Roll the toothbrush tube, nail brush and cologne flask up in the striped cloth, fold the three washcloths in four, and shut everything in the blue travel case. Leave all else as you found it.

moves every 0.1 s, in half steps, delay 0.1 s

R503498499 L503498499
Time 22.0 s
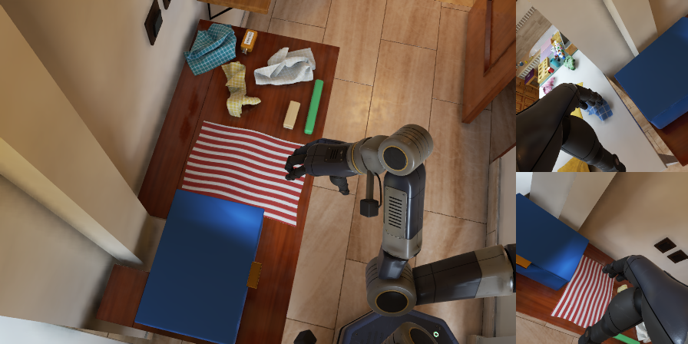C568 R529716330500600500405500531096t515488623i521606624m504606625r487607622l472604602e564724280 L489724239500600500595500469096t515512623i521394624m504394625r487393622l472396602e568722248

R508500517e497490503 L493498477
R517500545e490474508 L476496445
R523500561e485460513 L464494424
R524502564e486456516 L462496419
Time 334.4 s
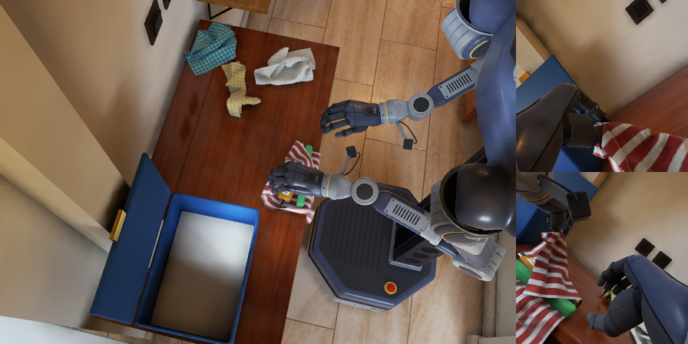C568 R551782392436577494424436494044t515518624i521576625m504576625r487577622l472579609e671742433 L510778357436576514574566483000t515458625i521449626m507449627r487453622l472451609e627763302

L495500502t504468484
hold
hold
hold
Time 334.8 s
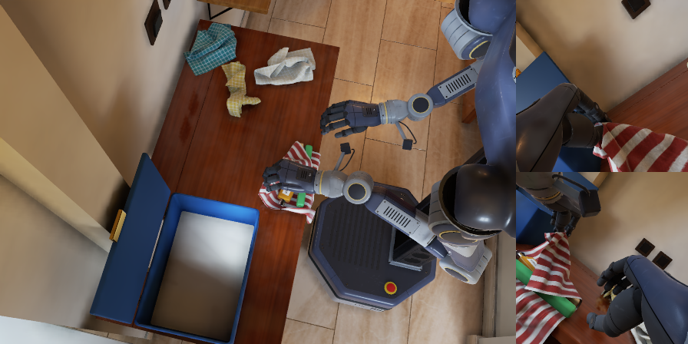C568 R551782392436577494424436494044t515518624i521576625m504576625r487577622l472579609e671742433 L508778358440579514577562482000t515458625i521449626m507449627r487453622l472451609e622765301

hold
hold
R499500497
L501500498
hold
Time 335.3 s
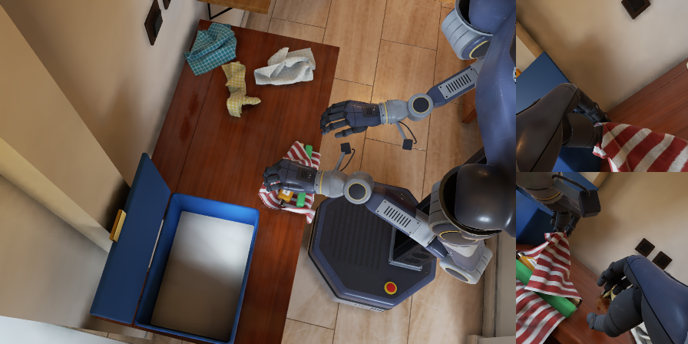C568 R551782392436577494424436494044t515518624i521576625m504576625r487577622l472579609e671742433 L508778358440579514577562482000t515458625i521449626m507449627r487453622l472451609e622765301

hold
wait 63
L488500508498502495500
L475502517498504490500
L470504522496504489500
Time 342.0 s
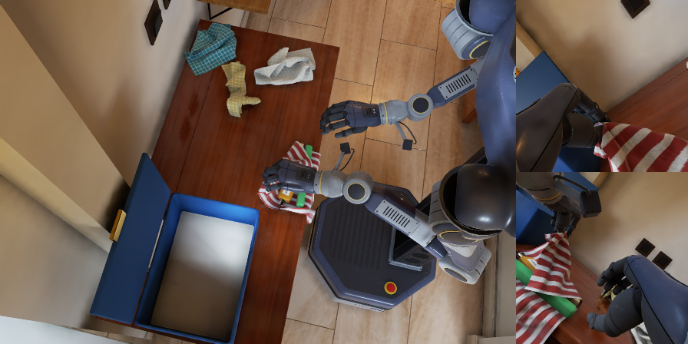C568 R551782392436576494424436494044t515518624i521576625m504576625r487577622l472579609e671742432 L507778359441580514577560481000t515458625i521449626m507449627r487453622l472451609e620766301

L472504523496504489500
L475504522498504490500
L475504522499504488500
R501498498 L473504521497504488500
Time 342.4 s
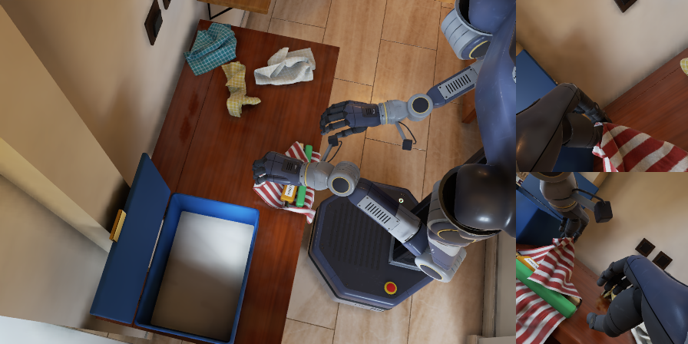C568 R551782392436577494424436494044t515518624i521576625m504576625r487577622l472579609e671742432 L501780364448585514581553477000t515458625i521449626m507449627r487453622l473451609e608770303

L472504518496504489500
L473510516498504490500
L475516513498502490500
L474518510498500490500
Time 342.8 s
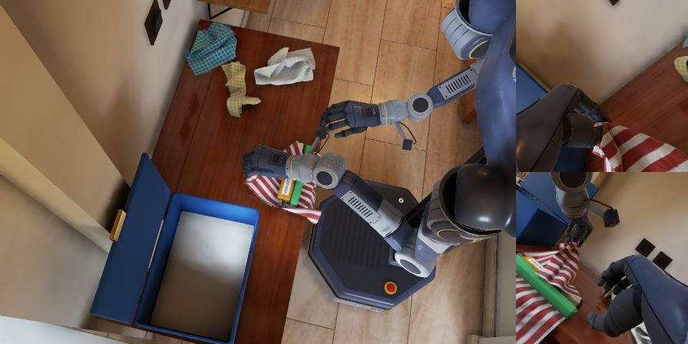C568 R551782392436577494424436494044t515518624i521576625m504576625r487577622l472579609e671742432 L495782368457589513585545473000t515458625i521449626m507449627r487453622l473451609e597772306

L474520510498498490500
L474520510496498489500
L475520513496500489500
L473520512498500490500
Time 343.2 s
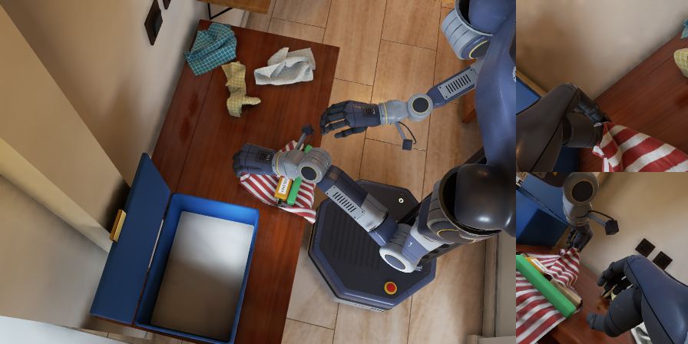C568 R551782392436577494424436494044t515518624i521576625m504576625r487577622l472579609e671742432 L489786371464593510589537473000t515458625i521449626m507449627r487453622l473451609e588772309

L474520508498500490500
L477520498498498490500
L477520487499496488500
L480518482498494490500e489498524
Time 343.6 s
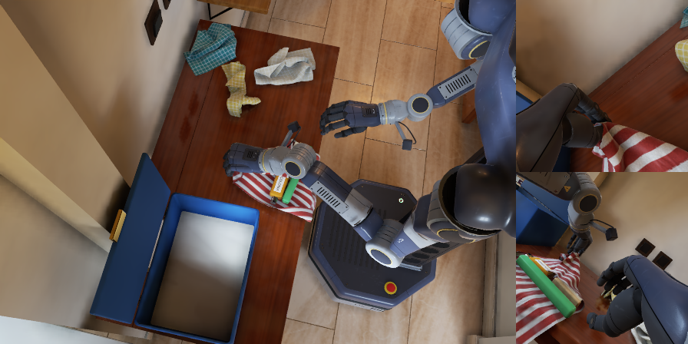C568 R551782392436577494424436494044t515518624i521576625m504576625r487577622l472579609e671742432 L483792372472596508591530472000t515458625i521449626m507449627r487453622l472451609e580771312

L481518483497494492500e502498538
L484518486498496490500e503496543
L481520483496494489500e497494540
L480518480496494489500e493494541
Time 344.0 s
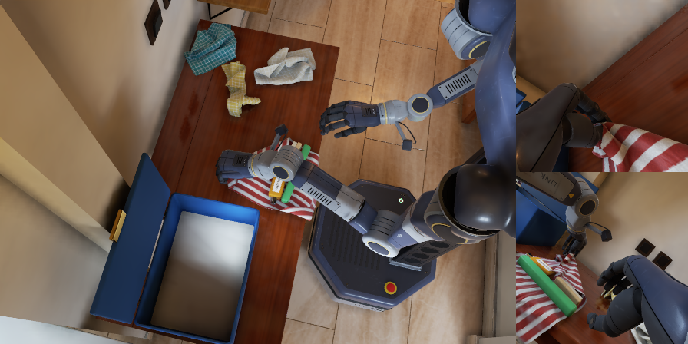C568 R551782392436577494424436494044t515518624i521576625m504576625r487577622l472579609e671742432 L479796369479598505595521475000t515458625i521449626m507449627r487453622l472451609e578771319

L483514479497496492500e499492546
L490512482499500493500e503492543
L494512484497500492500e496492524
L496508485497498492500
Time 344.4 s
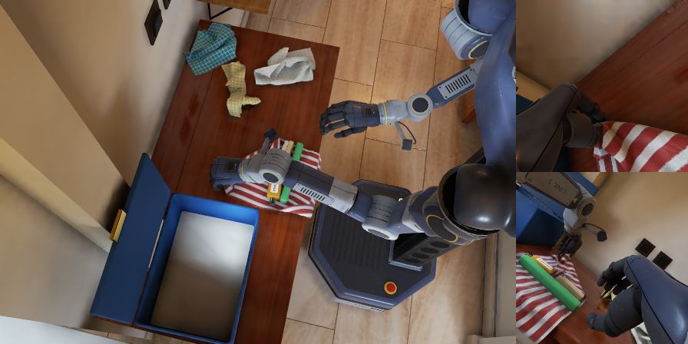C568 R551782392436577494424436494044t515518624i521576625m504576625r487577622l472579609e671743432 L475800365486599503596514477000t515458625i521449626m507449627r487453622l473451609e578769328

hold
hold
hold
hold
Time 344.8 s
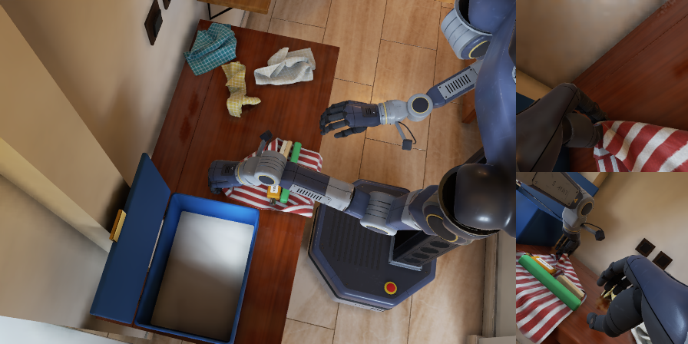C568 R551782392436577494424436494044t515518624i521576625m504576625r487577622l472579609e671742432 L475801363490599501597510478000t515458625i521449626m507449627r487453622l472451609e577768329

L501500498
L501500498
hold
hold
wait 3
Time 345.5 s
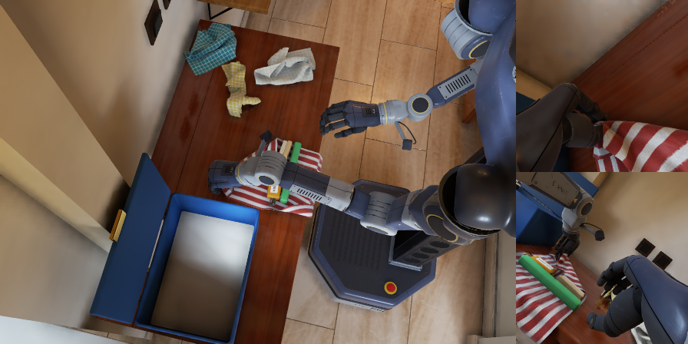C568 R551782392436577494424436494044t515518624i521576625m504576625r487577622l472579609e671742432 L475801363490599501597510478000t515458625i521449626m507449627r487453622l473451609e577768329

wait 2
L501498498501500507500
L499500497503500512500t504475488i498516493m498509494r500497500l499497501
L499500497505502513500t502494496i499500499m497497498r499490501l498489502e519506491
L499498497505502513500t501513500i500486500m497486499r499480500l499482501
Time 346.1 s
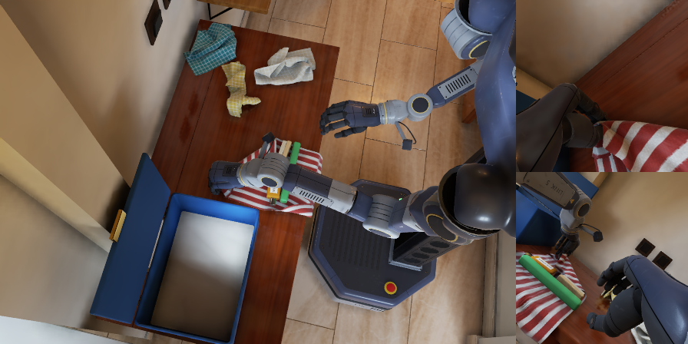C568 R551782392436577494424436494044t515518624i521576625m504576625r487577622l472579609e671742432 L474801363484599503596516478000t514458624i521448626m506448627r487451622l472450609e578769328

L499498497504500515500t501519500i500482499m498484498r500483501l501482500
L499498497502500514500t501521501i500482499m499485499r501491499
L499500497502500514500t500510500i500492499m500493499r501494500l501493499
L499498497504500515500i500498500
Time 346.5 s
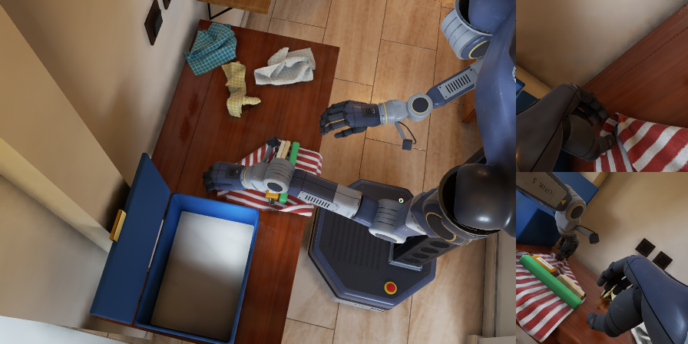C568 R551782392436577494424436494044t515518624i521576625m504576625r487577622l472579609e671742432 L473801363474596506594527478030t515476624i521430625m504432625r487434622l472430610e582770325

L500498500504500515500t500499500r500497500
L498500499503500512500
L490502498501500507500i500501500
L482502496
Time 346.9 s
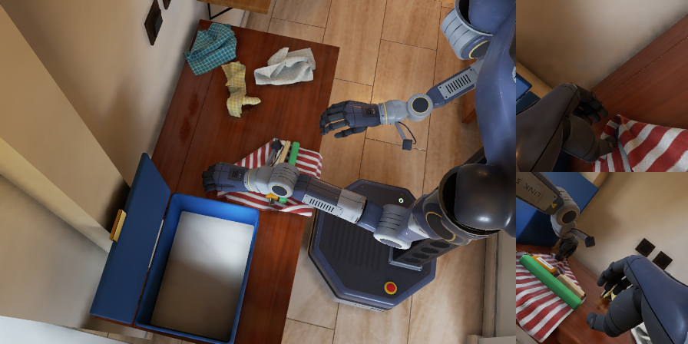C568 R551782392436577494424436494044t515518624i521576625m504576625r487577622l472579609e671742432 L472801363464593508591537478031t515476624i521430625m504431625r488430622l472428609e585771322

L479500497
L480500500
L482500501e483498503
L482500501e483498499
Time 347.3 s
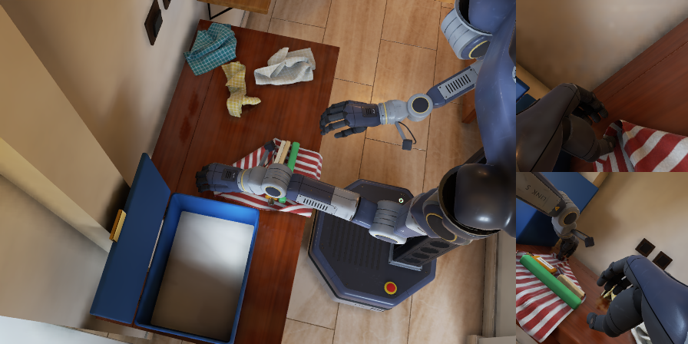C568 R551782392436577494424436494044t515518624i521576625m504576625r487577622l472579609e671742432 L467801363464593508590537478030t515476624i521431625m504431625r488430622l472428609e582770324

L483500499e484496501
L482500501e483496503
L482500501e483496503
L482500501e483496503
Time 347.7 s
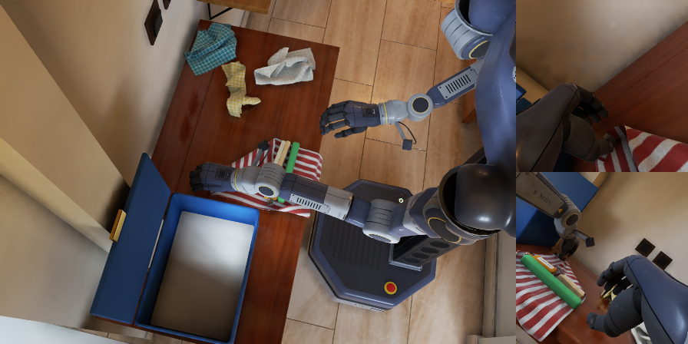C568 R551782392436577494424436494044t515518624i521576625m504576625r487577622l472579609e671742432 L463801363464593508590537478030t515476624i521431625m504431625r488430622l472428609e578770325

L482500501e483496503
L483500499e484496501
L491500500
L496500498
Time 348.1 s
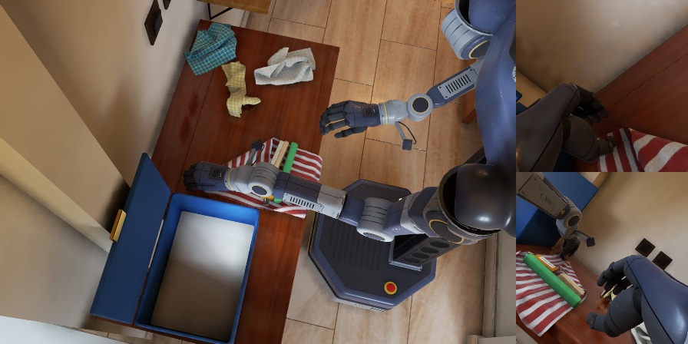C568 R551782392436577494424436494044t515518624i521576625m504576625r487577622l472579609e671742432 L459801363464593508591537479030t515476624i521431625m504431625r488430622l472428609e574769326

hold
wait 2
Lt499499501
L504492500t499508501i500492501m500492501r500492500l500493500
L511474500498500495500t499518500i500485500m500485500r500485500l500486500e502498510
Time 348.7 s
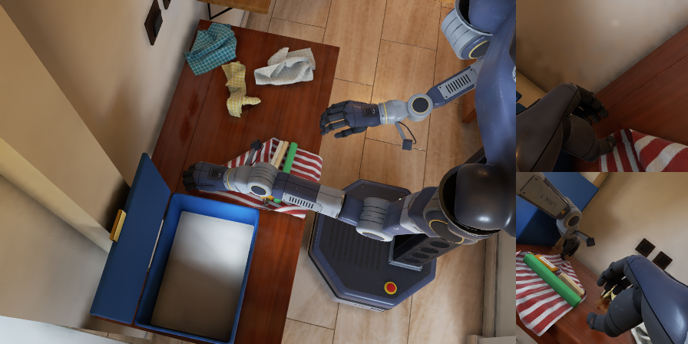C568 R551782392436577494424436494044t515518624i521576625m504576625r487577622l472579609e671742432 L459801363464593508590537479030t515476625i521431625m504430625r488430622l472428609e573769326

L516456503499500488500t500516499r500488500e499496522
L520446505498498486500t501508500m500492500r500492500
L525446503496498485500t501501500l500498500
L537450497495498487500l500499500
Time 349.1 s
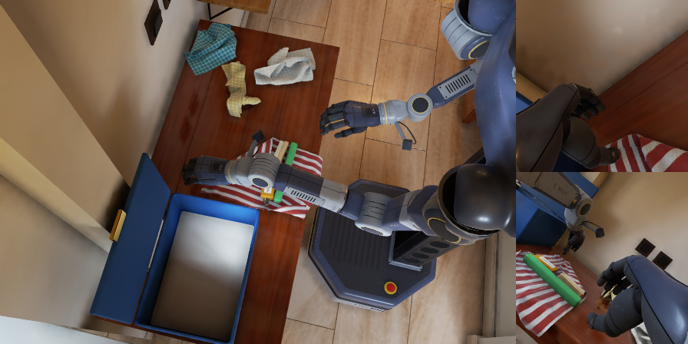C568 R551782392436577494424436494044t515518624i521576625m504576625r487577622l472579609e671743432 L463792364472596506593529479061t515492625i521416625m504416625r488416622l472414609e573768329

L550458492496498489500
L549468489498500490500
L529484494
hold
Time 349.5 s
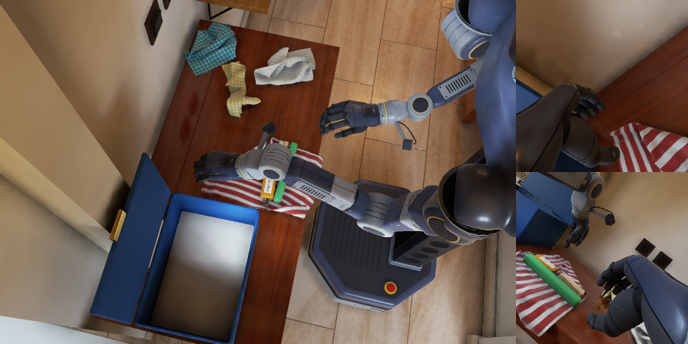C568 R551782392436577494424436494044t515518624i521576625m504576625r487577622l472579609e671742432 L472784362479598503596521479060t515491625i521416625m504415625r488415622l472413609e575768329

hold
hold
L501498498
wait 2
L503498499
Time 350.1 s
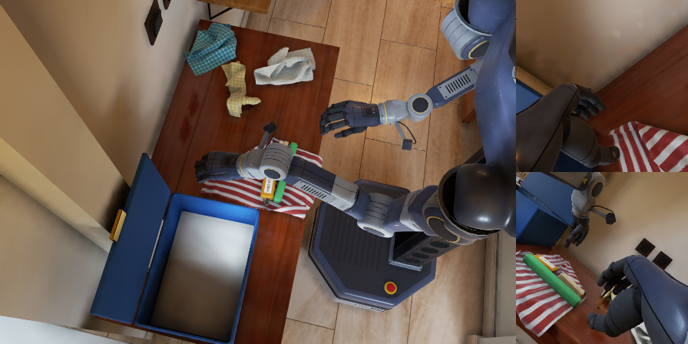C568 R551782392436577494424436494044t515518624i521576625m504576625r487577622l472579609e671743432 L473784363480598503596520479060t515491625i521416625m504415625r488415622l472413609e575768328

L503496499
hold
hold
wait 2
L502498496500500504500
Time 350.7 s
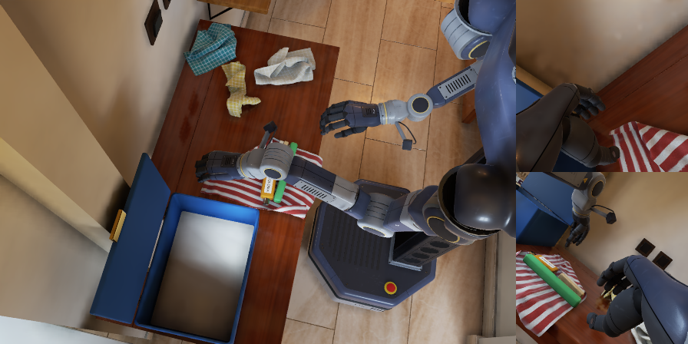C568 R551782392436577494424436494044t515518624i521576625m504576625r487577622l472579609e671743432 L473784363480598503596520479060t515491625i521416625m504415625r488415622l472413609e575768328

L502494490501498513500
L506490487503500523500
L510482487506502531500
L518474489508504536500
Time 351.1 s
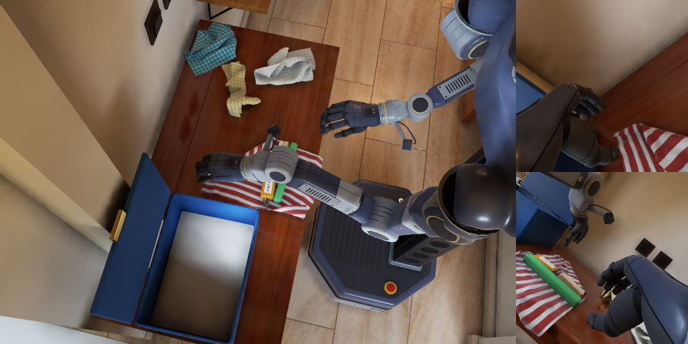C568 R551782392436577494424436494044t515518624i521576625m504576625r487577622l472579609e671743432 L473782361470595504593530479060t515491625i521416625m504415625r488415622l472413609e579770325

L529466494509508539500
L542458499510514540500
L551452508513518539500
L556452512514518533500
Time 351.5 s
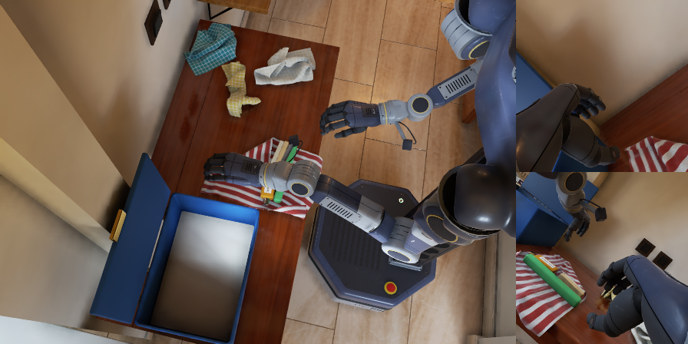C568 R551782392436577494424436494044t515518624i521576625m504576625r487577622l472579609e671743432 L478775360445582513579557476060t515491625i521416625m504415625r488415622l472413609e592772312

L556458512514518528500
L550466512511518520500
L535476509508512512500
L517486506504506506500
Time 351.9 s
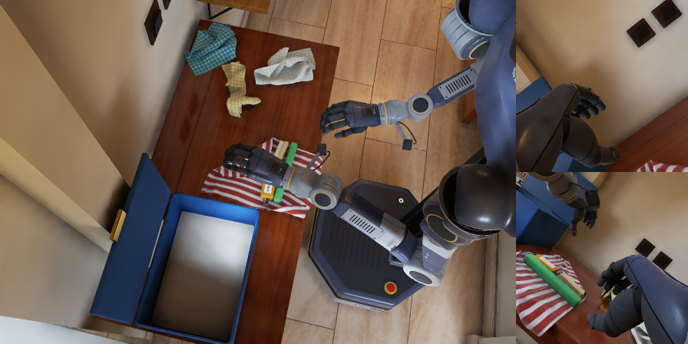C568 R551782392436577494424436494044t515518624i521576625m504576625r487577622l472579609e671743432 L489765363432567529561574473060t515491625i521416625m504415625r488415622l472413609e602771299

hold
hold
hold
L501500498
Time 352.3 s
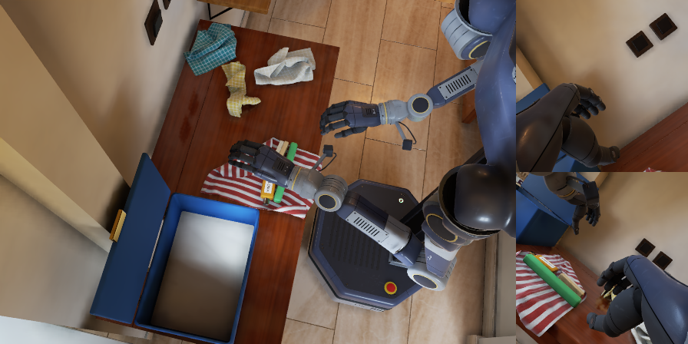C568 R551782392436577494424436494044t515518624i521576625m504576625r487577622l472579609e671743432 L491763364431565532559576473060t515491625i521416625m504415625r488415622l472413609e604770298

hold
L501498498502500501500
L500492500503500503500
L500484500502500505500
L501476503505500509500
L500468504508502512500
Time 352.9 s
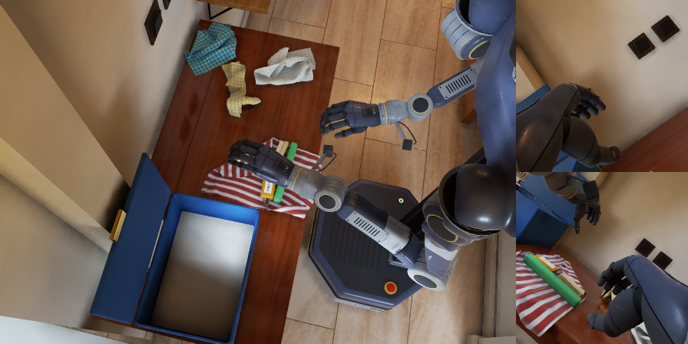C568 R551782392436577494424436494044t515518624i521576625m504576625r487577622l472579609e671743432 L491761364429563533557578474060t515491625i521416625m504415625r488415622l472413609e604770298

L502462505507502514500
L506454507508504517500
L508448510509508519500
L515446516511510520500
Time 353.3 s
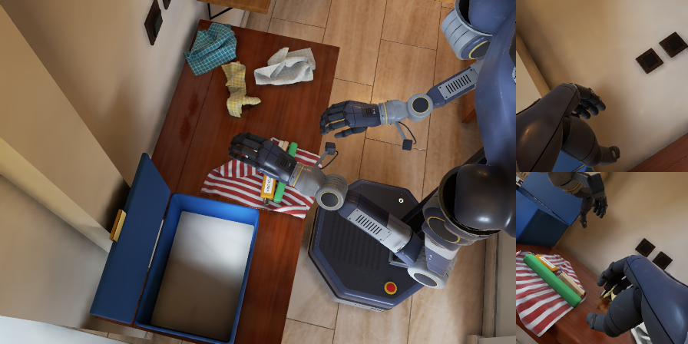C568 R551782392436577494424436494044t515518624i521576625m504576625r487577622l472579609e671743432 L491752366424553538548585477060t515491625i521416625m504415625r488415622l472413609e604771299

L520446520511514520500
L526446525508518521500
L534450531506522520500e497500501
L540456533503524517500e501500507
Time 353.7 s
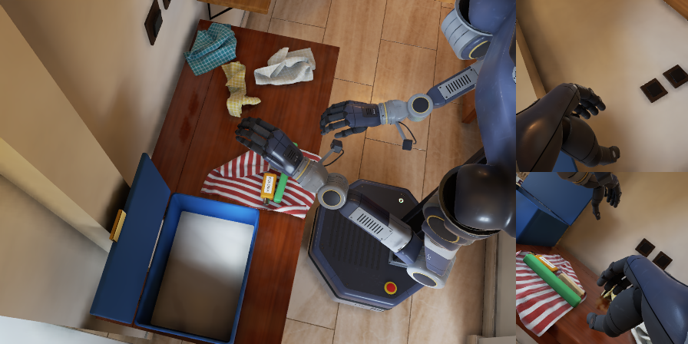C568 R551782392436577494424436494044t515518624i521576625m504576625r487577622l472579609e671743432 L495740371421537549531593480060t515491625i521416625m504415625r488415622l472413609e603771299

L547464541498530514500e499500506
L549478542494532508500e498500504
L550492540491530505500e498502504
L549504538487530501500e498502504
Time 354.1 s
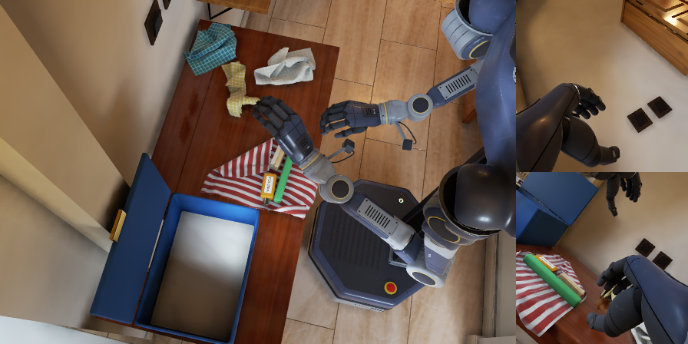C568 R551782392436577494424436494044t515518624i521576625m504576625r487577622l472579609e671742432 L505732380430530565517595474060t515491625i521416625m504415625r488415622l472413609e603771300

L547520532481528494500e498502505
L542534528475526487500e498500505
L536544518473520481500
L527552508471512478500
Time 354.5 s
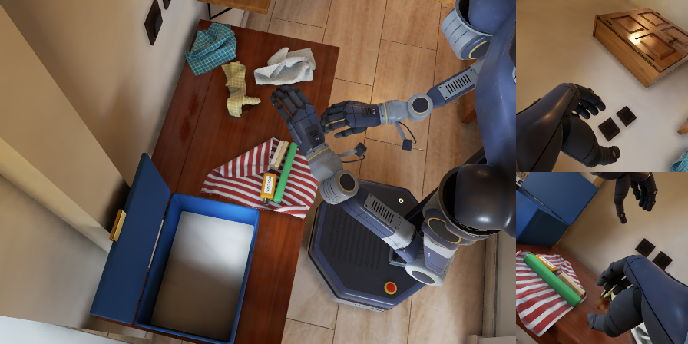C568 R551782392436577494424436494044t515518624i521576625m504576625r487577622l472579609e671742432 L516737388447543573513589457060t515491625i521416625m504415625r488415622l472413609e603771301

L519560498469506473500
L509562484468498470500
L502562472468490470500
L497560463468482468500
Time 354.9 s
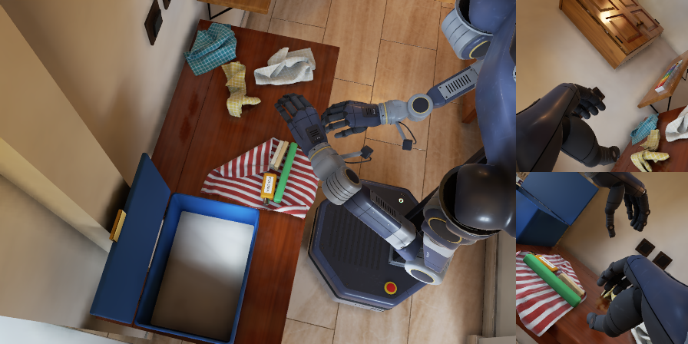C568 R551782392436577494424436494044t515518624i521576625m504576625r487577622l472579609e671742432 L521751387461568562527573437060t515491625i521416625m504415625r488415622l472413609e602771301

L491554456470476469500
L488548449474472471500
L486540443478466475500
L484534442481464478500
